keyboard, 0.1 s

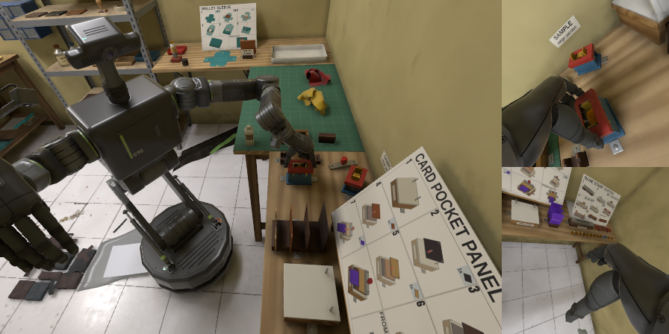R -343 335 216, 0 100 0, 74 0 -68, 96, tips 15 -12 123, 21 106 124, 4 106 125, -13 107 122, -28 104 102. L 132 634 632, 1 100 0, -100 1 8, 60, tips 15 4 125, 16 -96 127, 7 -45 63, -11 -42 56, -22 -42 51. Base. Camera 710, -5 71 71, 100 7 0

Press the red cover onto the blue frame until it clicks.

L> f3 x15
